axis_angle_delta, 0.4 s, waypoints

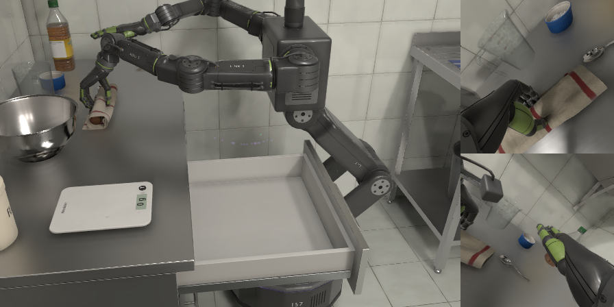R 618 -220 1033, 45 0 -89, 89 -1 45, 30, tips 56 104 74, 27 143 97, 4 153 102, -17 145 98, -40 122 85. L 673 -1 933, -12 3 -99, -99 11 13, 32, tips 16 -23 125, 21 -70 126, 4 -69 125, -13 -67 122, -28 -65 109. Base. Camera 379 1450 1572, -9 -86 -51, -99 10 -1

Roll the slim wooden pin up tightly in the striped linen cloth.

right position: 0.0 0.0 0.0; gripper: 2.9; thumb: 0.1 0.0 0.0; index: 0.0 0.0 0.1; middle: 0.0 -0.1 0.0; ring: 0.0 0.0 0.0; little: 0.0 0.0 0.1
left position: -2.4 0.1 -0.3; rotation: 0.19 0.67 0.72 0.2; gripper: 1.7; thumb: 0.0 -2.2 -0.6; index: 0.0 1.4 -0.3; middle: 0.1 0.6 -0.2; ring: 0.0 0.4 -0.1; little: 0.0 0.0 0.0
base: 0.0 0.0 0.0
